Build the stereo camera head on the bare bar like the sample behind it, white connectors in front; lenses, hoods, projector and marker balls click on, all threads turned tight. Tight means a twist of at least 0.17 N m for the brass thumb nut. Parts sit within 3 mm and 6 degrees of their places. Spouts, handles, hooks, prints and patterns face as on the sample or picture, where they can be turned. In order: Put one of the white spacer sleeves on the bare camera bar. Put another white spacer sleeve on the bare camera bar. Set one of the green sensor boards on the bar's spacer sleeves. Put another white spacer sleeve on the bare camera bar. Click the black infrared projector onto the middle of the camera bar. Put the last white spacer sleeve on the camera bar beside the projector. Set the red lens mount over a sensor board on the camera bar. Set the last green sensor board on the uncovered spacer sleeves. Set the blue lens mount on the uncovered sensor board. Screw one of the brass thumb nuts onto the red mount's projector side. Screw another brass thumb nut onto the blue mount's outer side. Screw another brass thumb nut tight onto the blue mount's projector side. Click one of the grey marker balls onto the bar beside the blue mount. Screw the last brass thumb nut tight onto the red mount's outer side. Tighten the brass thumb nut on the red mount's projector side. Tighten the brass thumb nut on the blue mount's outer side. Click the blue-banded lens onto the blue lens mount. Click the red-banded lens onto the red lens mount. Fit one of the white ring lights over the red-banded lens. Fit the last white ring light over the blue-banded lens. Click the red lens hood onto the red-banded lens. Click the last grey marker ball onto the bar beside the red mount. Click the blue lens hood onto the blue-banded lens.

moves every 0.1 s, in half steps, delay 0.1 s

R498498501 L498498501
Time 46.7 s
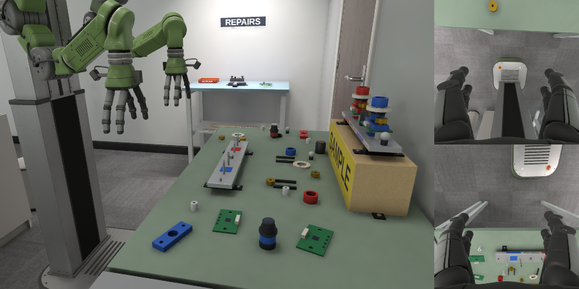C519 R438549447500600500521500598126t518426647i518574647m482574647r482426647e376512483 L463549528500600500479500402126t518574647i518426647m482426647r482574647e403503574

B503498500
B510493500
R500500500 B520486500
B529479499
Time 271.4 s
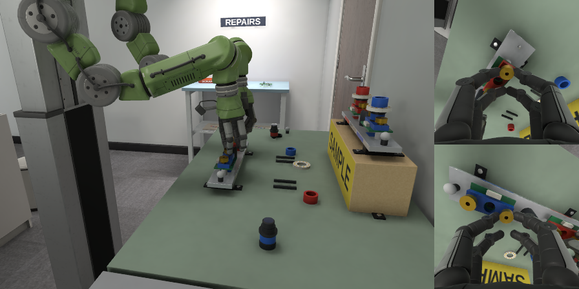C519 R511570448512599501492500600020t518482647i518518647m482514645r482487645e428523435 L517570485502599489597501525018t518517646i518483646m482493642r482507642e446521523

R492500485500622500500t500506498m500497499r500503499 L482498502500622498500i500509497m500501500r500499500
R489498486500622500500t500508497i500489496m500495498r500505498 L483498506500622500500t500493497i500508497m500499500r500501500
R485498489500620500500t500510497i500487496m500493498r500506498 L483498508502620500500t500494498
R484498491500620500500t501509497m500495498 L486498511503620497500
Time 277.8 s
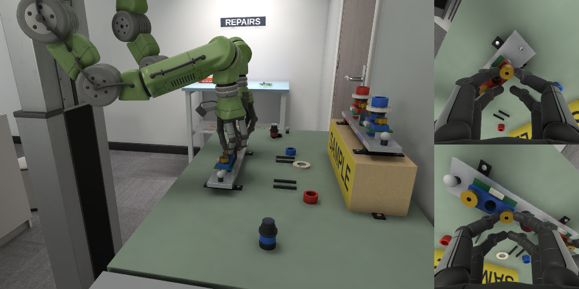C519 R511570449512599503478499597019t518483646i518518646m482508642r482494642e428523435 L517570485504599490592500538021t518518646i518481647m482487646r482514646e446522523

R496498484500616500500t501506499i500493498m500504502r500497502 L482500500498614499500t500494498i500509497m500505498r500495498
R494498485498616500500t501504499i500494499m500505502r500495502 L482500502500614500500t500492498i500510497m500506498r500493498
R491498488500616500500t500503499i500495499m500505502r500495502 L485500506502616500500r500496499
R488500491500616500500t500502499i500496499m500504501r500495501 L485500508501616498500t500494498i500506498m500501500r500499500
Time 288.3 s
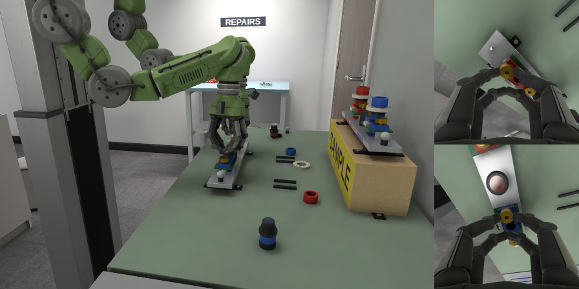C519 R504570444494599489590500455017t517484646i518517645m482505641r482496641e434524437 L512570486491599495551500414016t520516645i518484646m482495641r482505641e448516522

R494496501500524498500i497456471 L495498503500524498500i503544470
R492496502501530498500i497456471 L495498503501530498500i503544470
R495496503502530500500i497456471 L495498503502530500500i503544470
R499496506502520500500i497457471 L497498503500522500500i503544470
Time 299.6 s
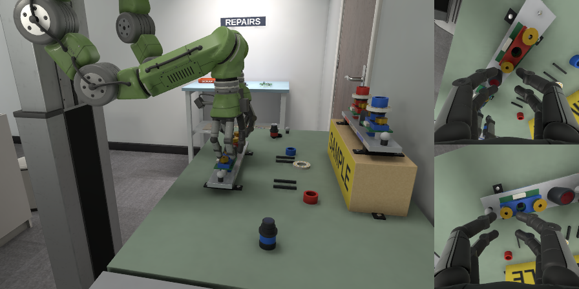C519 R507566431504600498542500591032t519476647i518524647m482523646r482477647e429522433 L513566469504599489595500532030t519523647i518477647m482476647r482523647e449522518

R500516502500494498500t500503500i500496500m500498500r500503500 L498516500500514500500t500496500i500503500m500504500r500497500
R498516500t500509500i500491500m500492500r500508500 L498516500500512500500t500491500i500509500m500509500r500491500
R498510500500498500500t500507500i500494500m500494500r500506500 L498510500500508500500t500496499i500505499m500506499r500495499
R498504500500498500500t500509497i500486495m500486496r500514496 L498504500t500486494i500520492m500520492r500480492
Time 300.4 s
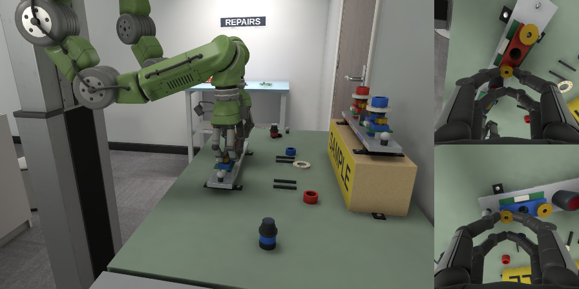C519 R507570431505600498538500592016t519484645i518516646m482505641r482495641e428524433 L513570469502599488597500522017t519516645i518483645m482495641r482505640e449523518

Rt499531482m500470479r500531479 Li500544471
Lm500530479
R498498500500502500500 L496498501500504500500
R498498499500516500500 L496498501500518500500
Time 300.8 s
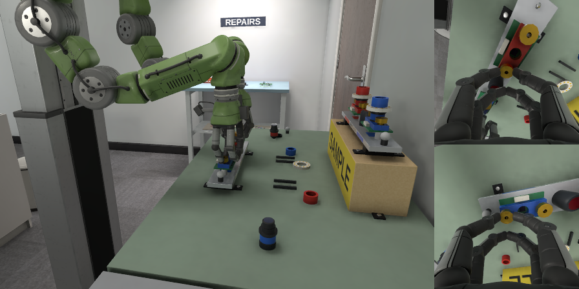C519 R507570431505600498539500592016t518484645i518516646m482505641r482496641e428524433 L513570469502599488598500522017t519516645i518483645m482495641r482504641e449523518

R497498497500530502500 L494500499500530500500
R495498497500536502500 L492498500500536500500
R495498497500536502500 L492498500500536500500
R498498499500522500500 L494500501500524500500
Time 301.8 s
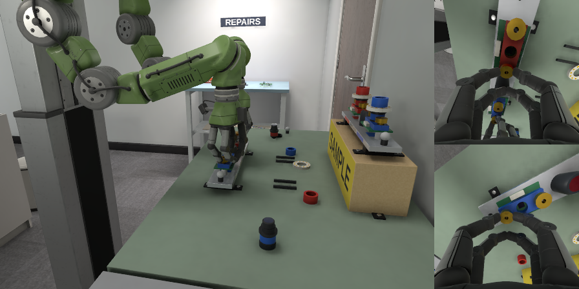C519 R506570430503600497562500579016t517484645i518516646m482505641r482496641e429524432 L512570469499599488600500494017t519516645i518483645m482495641r482505641e450523518

R498498500500504500500 Lt500501500i500499500r500501500
R498498499502522500500 Lt500501499i500499499m500499499r500501499
R495498495502540501500t502531482i499455470m500469479 Lt500501499i500499499m500499499r500502499
R493498496502546501500i499455470 Lt500505500i500495500m500493501r500507501
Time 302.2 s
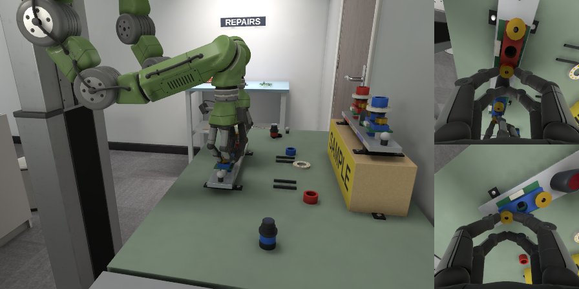C519 R506570429503600498570500572016t517484645i518516646m482505641r482496641e429524432 L512570469499599488600500493022t519519646i518480646m482492642r482507642e450523518

R493498497500542502500t501531482i498455470 L498498500t499507500i500494500m500489503r500512503
R496498499500526502500i498455470r500531478 Lt499505501m500488504r500513504
R496498501500510500500i498455470 Lt500501501i500499501m500490504r500510504
Ri498455470 Lr500507502
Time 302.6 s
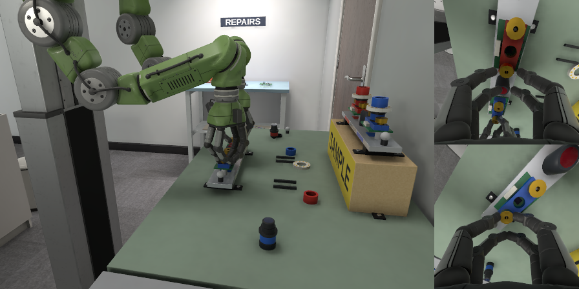C519 R505570429501600498584500554016t518484645i518516646m482505641r482495642e429524432 L512570469499599488600500493033t518525646i518475646m482483644r482517644e450523518

Ri498455470 L499498502m500496501
R498498500i498455470
Ri498455470 L499498502500494500500
Ri498455470 L500498502500486500500
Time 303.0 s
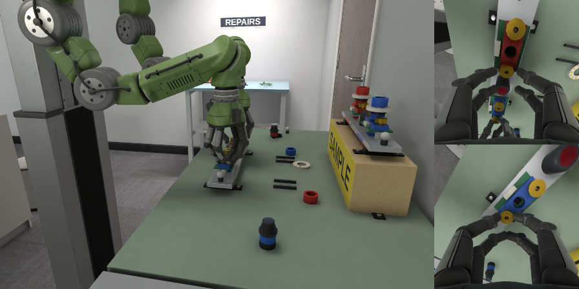C519 R505570429501600498585500553016t518485645i518516646m482505641r482496642e429524432 L512570469499599488600500494032t519524647i518476647m482476647r482524646e450523518

Ri498455470 L500500502500476500500
Ri498455470 L502500500500470500500t500497500i500504500m500503500r500498500
Ri498455470 L502500500500472500500t500492500i500509500m500508500r500492500
Ri498455470 L502498501500480498500t500488500i500512499m500512500r500489500
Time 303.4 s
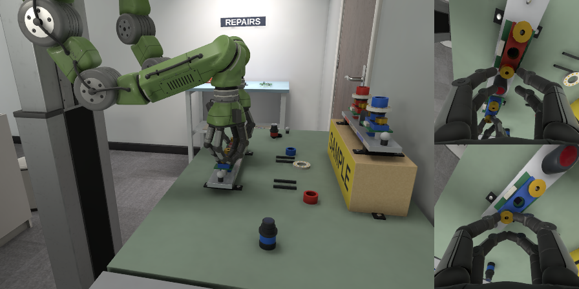C519 R505570429501600498585500553016t518485645i518516646m482505641r482496642e429524432 L513570469501599488599501512029t519522647i518478647m482477647r482523646e449523518

Ri498455470 L500500502500490498500t500495500i500506499m500507500r500490500
Ri498455470 L498500500500496500500t500501500i500501499m500505500r500495500
Ri498455470 Lt500493497i500510496m500507497r500494497
Ri498455470 Lt500479491i500527488m500524488r500478489
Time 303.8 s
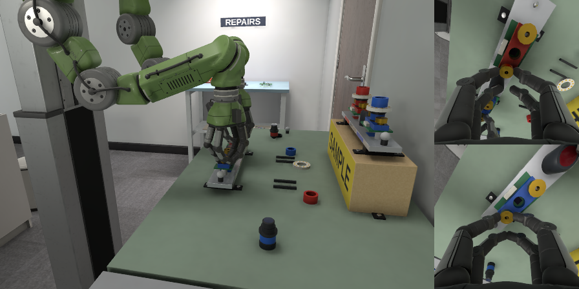C519 R505570429501600498585500553016t518485645i518516646m482505641r482496642e429524432 L513570469502599488598500519020t519518647i518481647m482486647r482513646e449523518

Ri498455470 Lt500469483i500541476m500536476r500465477
Ri498455470 Lt500466480i500546470m500534475r500466476
Ri498455470 Lt500467481i500544472m500531478r500469478
R498498500500504500500i498455470 L496498501500502500500t499469482i500543473m500530479r500470479
R496498499502522500500i498455470 L494498501500516500500t499469483i500542474m500529480r500471480
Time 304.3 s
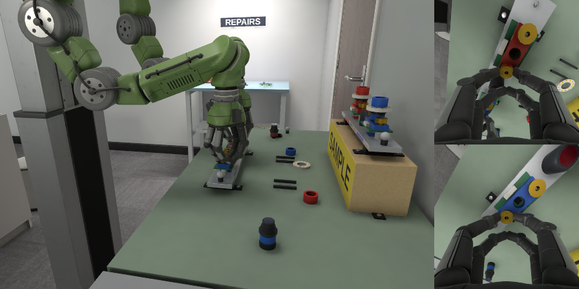C519 R505570429501600498585500553016t518484645i518516646m482505641r482496642e429524432 L513570469502599488598500519016t519515646i518483646m482496642r482505642e449523518

R493498497502542501500i498455470 L494498499500530500500t500470483i500541475r500472481
R491498498502548501500i498455470 L492498500500536500500m500528481
R492498500500542500500i497455470 L492498502500536500500t499470484r500472482
R494498499500526500500i497455470 L494498501500524500500i500540476
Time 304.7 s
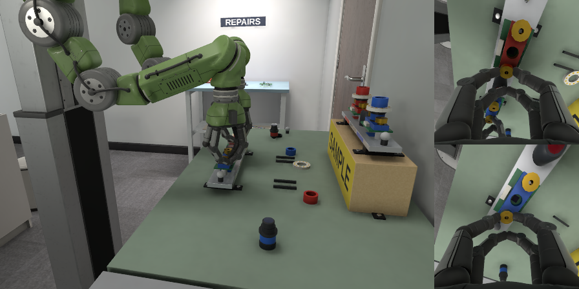C519 R504570428500600499595500531016t518484645i518516646m482505641r482496642e429525432 L513570469500599488600500501016t520515646i518483646m482496642r482505642e449523518

Ri497455470
Ri497455470
Ri497455470
R498498500500506500500i497455470 L496498501500504500500t499471484m500527482r500473482
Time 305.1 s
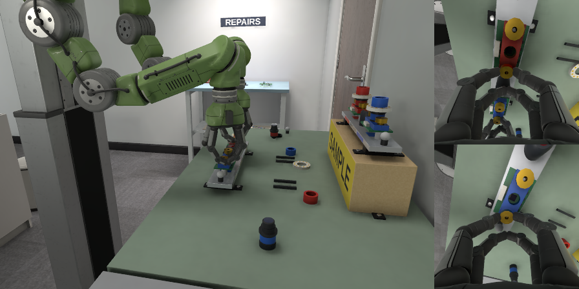C519 R504570428500600499598500521016t518484645i518516646m482505641r482496642e428525432 L512570469499599488600500491016t519515646i518483646m482496642r482505642e450523518

R494498501500524500500i497455470 L494498501500522500500
R492498500500540500500i497455470 L492498502500540500500
R492498500502546500500i497455470 L490498502500546500500
R492498500502544500500i497455470 L491498504500544500500
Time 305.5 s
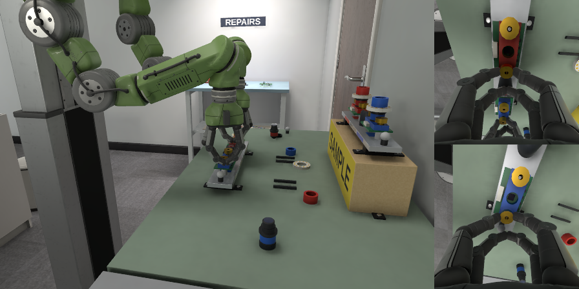C519 R503570428500600499600500506016t518484645i518516646m482505641r482496642e428525432 L511570469497599488597500477016t519515646i518483646m482495642r482505642e450522518

R494498499500528500500i497455470 L493498504500528500500
Ri497455470 L496498501
Ri497455470
Rt502531482i496455470
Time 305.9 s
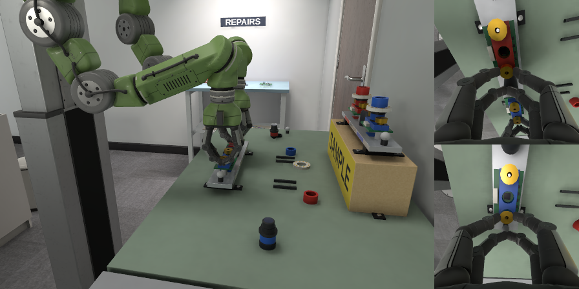C519 R502570428500600500599500486016t517484645i518516646m482505641r482496642e427526432 L511570469494599489591500458016t520516646i518483646m482495642r482505642e450521518

R498498500500506500500i496455470 L496498501500504500500
R494498501500524500500i496455470 L495498503500522500500
R492498502500542500500i496455470 L493498504500542500500
R490498502500548500500i496455470 L491498504500548500500
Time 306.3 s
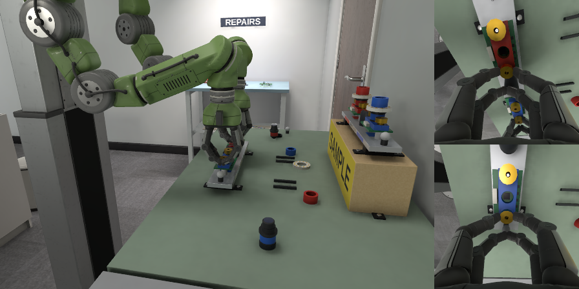C519 R502570428500600500598500480016t518484645i518516646m482505641r482496642e427526432 L510570469494599489588500453016t520516646i518483646m482495642r482505642e450521518

R493498504500544500500i496455470 L491498504500544500500
R495498503500528500500i496455469 L495498503500528500500
Ri496455469
Ri496455469
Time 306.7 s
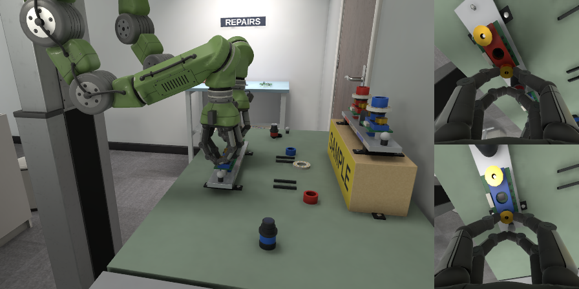C519 R501570428499600500589500454017t518484645i518517646m482505641r482496642e426527432 L509570470491599491571500430017t520516646i518483646m482495642r482505642e451520517

Ri496455469 Lt498470484i501541476
Rt501524488i497464480m500476485r500524485 Li501541476
R498498500500504500500t500509497i499486495m500491496r500509496 Li502541476
Rt500499500i500500501m500500501r500500501 Li502541475
R496498501500504500500i500501500m500501500r500499500 Lt497471484i502541475
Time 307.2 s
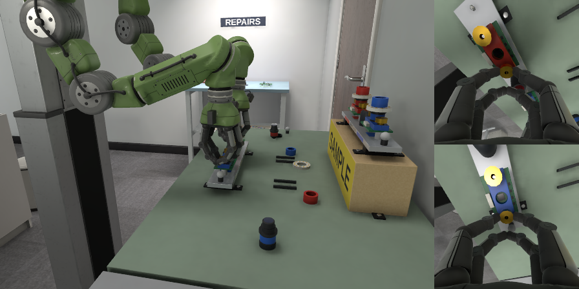C519 R501570428499600500588500453019t517483646i518518646m482506642r482494643e426527432 L509570470491599491571500430017t520515646i518483647m482495642r482505642e451520517

Rt501499499i500501499m500501499r500499499 L497498503500506500500i502540476
Rt501499499i500501499m500501499r500499499 L495498503500524498500i502540476
R498498500t500495500i500504500m500508501r500493501 L493498506500542498500i502541475
Rt500493501i500506500m500512503r500487503 L488498503500548500500t499471484i502540476
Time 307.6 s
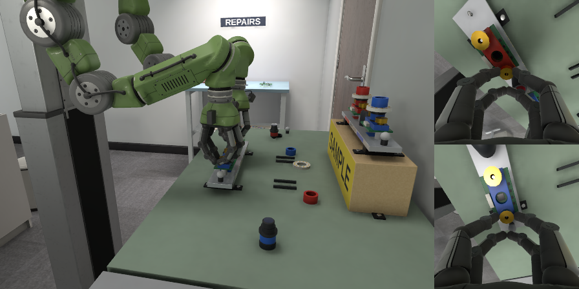C519 R501570429499600500588500452025t518480645i518521646m482509642r482491643e426527432 L510570471491599493560500420015t519515646i518485646m482495642r482505642e451519517

R496496499i500504500m500513503r500487503 L486498501500544502500i502538477
Rt500499501m500510503r500490503 L485498497500528502500i502537478
Rr500494502 L487498497t498472485i502537478m500527483r500474483
Rm500503501r500496501 Li502537478
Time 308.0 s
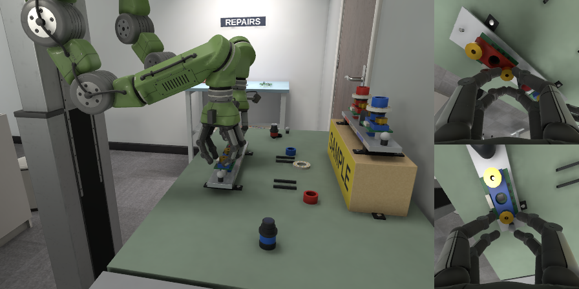C519 R501570429499600500588500452033t518475647i518525646m482522646r482479646e426527432 L509570472489599495543500410014t520515646i518485646m482495642r482505642e452518517

Li503537478m500526483
Rm500501500 Li503537478
Li503536478
Li503536479r500475484
R495498497 Li503536479
Li503536479
Li503536479
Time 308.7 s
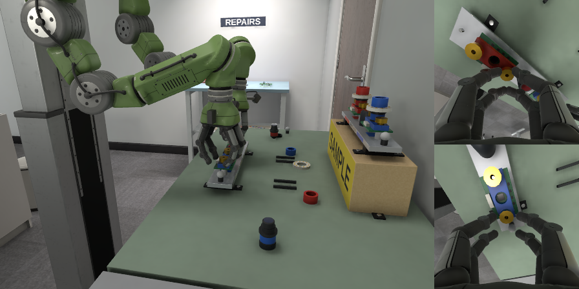C519 R501570428499600500588500452032t518476647i518524646m482524646r482476647e426527432 L509570472489599495543500410014t520515646i518485646m482495642r482505642e451518517

Lt497473486i504536479m500525484
Li504536479
R498496499500486500500 Lt499486494i502520492m500514493r500486493
R501494496500460500500 L487498495499504502500t501500500i500501500m500501500r500499500
R503494495500436498500 Lt500501500i500499500m500499500r500501500
R507496496500418500500 Lt499501500i500499500m500499500r500501500
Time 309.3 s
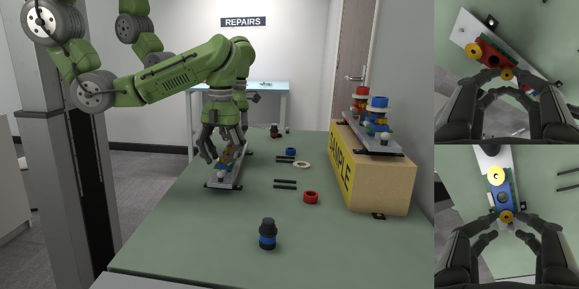C519 R501570428499600500593501464032t518476647i518524646m482524646r482476647e426526432 L509570472489599495542500409016t521516646i518484647m482495643r482506643e451518517

R510498498500410500500 Lt499500499i500499499m500499499r500501499
R513498501498406499500 L498500500t500501499i500499499m500498499r500502499
R512498506498406499500 Lt499507499i500493499m500488501r500512501
R512498507496408499500 L500498502t498508500i500492500m500486503r500514503
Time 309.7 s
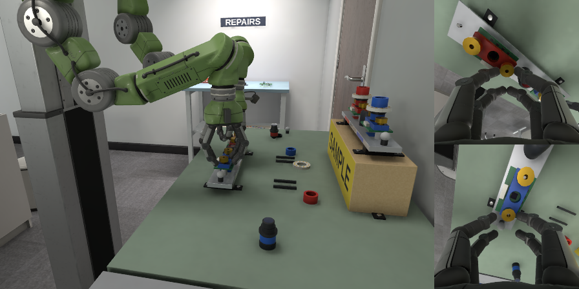C519 R504569428501600499594500535032t518476647i518524646m482524646r482476647e429524432 L508570471488599495541500409023t520519646i518481646m482492643r482509643e451518517

R509500510495408497500 Lt498505500i500495500m500487503r500512503
R507498511497406497500 Lt499500500i500499500m500492502r500507502
R503500512497412497500t500506500i500495500m500495500r500506500 Lr500504501
R503502512499424496500t500512500i500490500m500490500r500511500 L498498500
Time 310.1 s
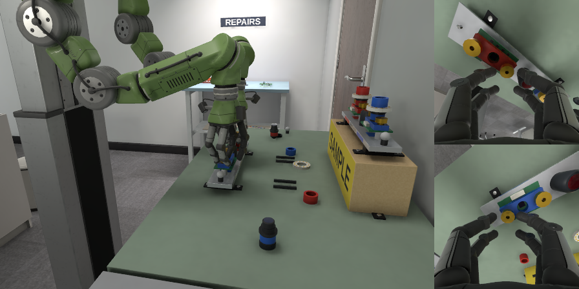C519 R506569429503600497557500582032t518476647i518525646m482524646r482476647e429524432 L508570471488599495541500409035t518526646i518475646m482478646r482522646e451518517

R500502508499446496500i500489500m500489500r500512500
Ri500497500m500496500r500505500
R498500500500494498500t500500499i500502499m500495500r500504500 Lm500499500
Rt500514494i500481493m500485494r500515493
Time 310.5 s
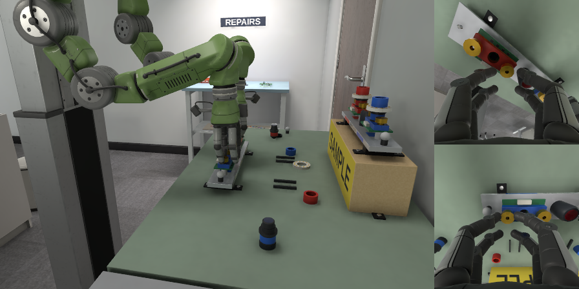C519 R506569431506600498521500598020t518484648i518520647m482514646r482486647e427524433 L508570471488599495541500409033t518525646i518475646m482477646r482524646e452518517

Rt500524488i500466483m500471484r500530483
Rt500529484i500458476m500468478r500533477
Rt500527485i500461478m500474483r500526483 L498498500
Rt500526486i500463480m500476485r500524485
R498498500500508502500t500525487i500463481m500477486
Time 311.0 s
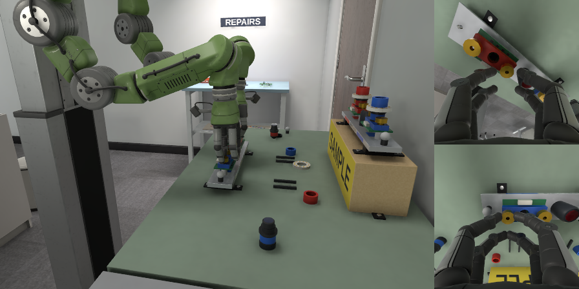C519 R506570431507600498521500598016t518486646i518519646m482505642r482496642e427524433 L508569471488599495541500409033t518525646i518475646m482476646r482524646e452518517

R498498499500524502500i500464481r500523486
R497498497500534502500
R497498497500538502500
R499498496500530502500
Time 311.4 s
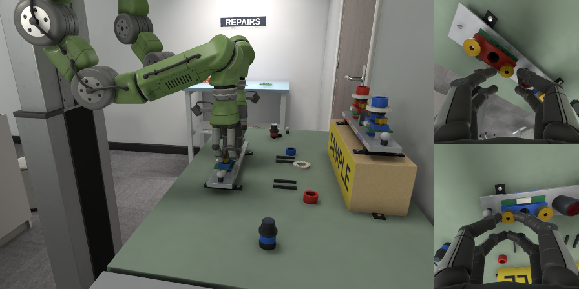C519 R506570430505600498534500594016t517486646i518519646m482505643r482495642e428524433 L508569471488599495541500409033t518525646i518475646m482476646r482524646e452518517

R500498498500516500500t502524488i500465482m500478487
hold
R498498500
hold
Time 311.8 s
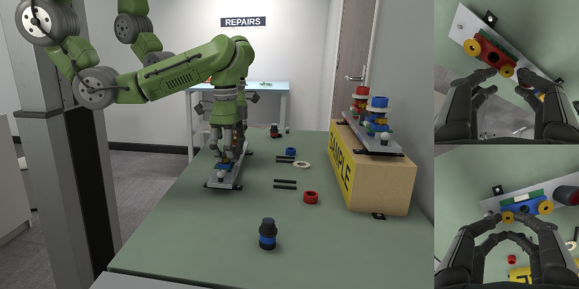C519 R506570430504600497546500589017t517486647i518519646m482505643r482496642e428524432 L508569471488599495541500409033t518525646i518475646m482476646r482524646e452518517

Rm500479487r500522487 L498496500
L498490500
R498498499500512500500 L498480500
R497498497502534501500i499466483 L498466500
R495498495502546501500 L498460500
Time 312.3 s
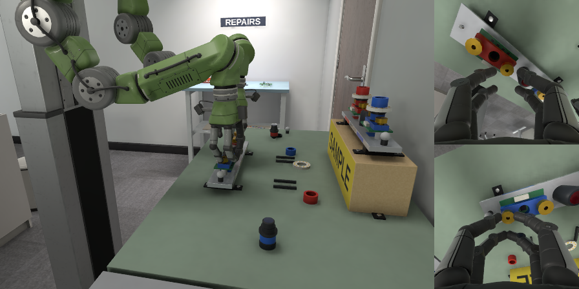C519 R506570430504600498551500586017t518486647i518519646m482505643r482495642e428524432 L508567471488599495541500409033t518525646i518475646m482476646r482524646e452517516

R498498492500548502500 L500468500
R501498494500536500500t499521489i499468484m500480488r500520488 L500480500
R504498493500518500500t500520490i499469485m500481489r500519489
Rt500520490m500482490 L500498498
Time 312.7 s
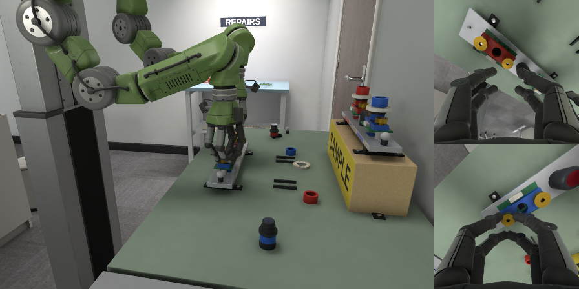C519 R504570430502600498573500568014t518488646i518517646m482505643r482495643e428524432 L508560472489599495541500409033t518525646i518475646m482476646r482524646e452515516

Ri499470486r500518490
Rt500519490i499471486
Ri499471486m500483490
Ri499471486
L501502498
hold
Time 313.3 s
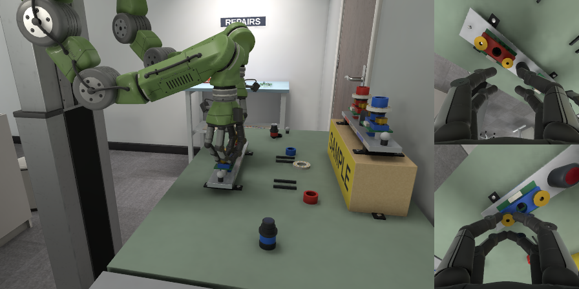C519 R504570430501600498574500568014t518487646i518517646m482506643r482495643e429524432 L508561472488599495541500409033t518525646i518475646m482476646r482524646e453515516

Rt500520490i499470485m500481489r500519489
L500500498
hold
Rt500516493i500476490m500485492r500515492
Rt500505498i500492498m500495498r500505498
R504498493500504498500t500499500i500501500m500501500r500499500
R504498493t500499500i500501500m500501500r500499500
Rt500499500i500501500m500501500r500499500
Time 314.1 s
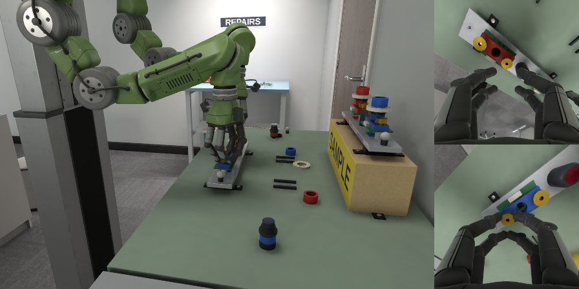C519 R505570429501600498575500567019t518485647i518520647m482507643r482494643e429524432 L508561471488599495541500409033t518525646i518475646m482476646r482524646e453515516

Rt500499499i500500499m500502499r500498499
Rt500495499i500504499m500507500r500492500
Rt500491499i500508499m500513502r500486502
R497496503i500508500m500513503r500486503
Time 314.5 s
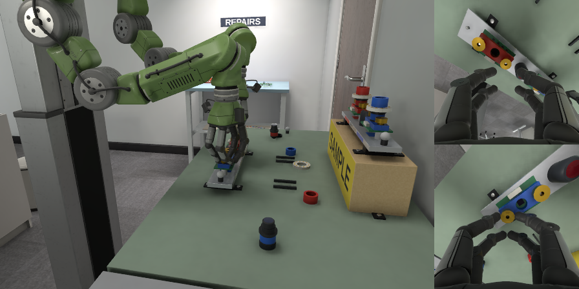C519 R505570429502600498575500566026t518481646i518523646m482512643r482489643e429524432 L509561471488599495541500409033t518525646i518475646m482476646r482524646e453515516

Rt500496501i500503501r500490503
Ri500498501m500505502
Ri500496500m500503501r500497501
Rt500501500
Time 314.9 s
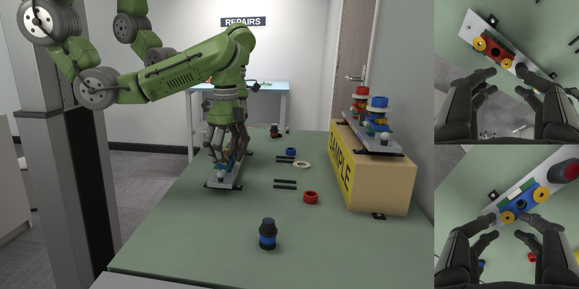C519 R505569429502600498575500566037t518475647i518528647m482522646r482477646e429524432 L508561471488599495541500409033t518525646i518475646m482476646r482524646e453515516

hold
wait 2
R500498502
hold
hold
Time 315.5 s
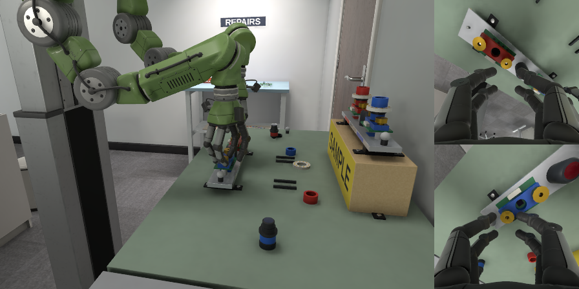C519 R505569429502600498575500566033t518476647i518525647m482524646r482476647e429524432 L508561471488599495541500409033t518525646i518475646m482476646r482524646e453515516

R498500500
hold
R499500502498496500500
R500500502498490499500
R502500501500486498500t500506500i500495500m500495500r500505500
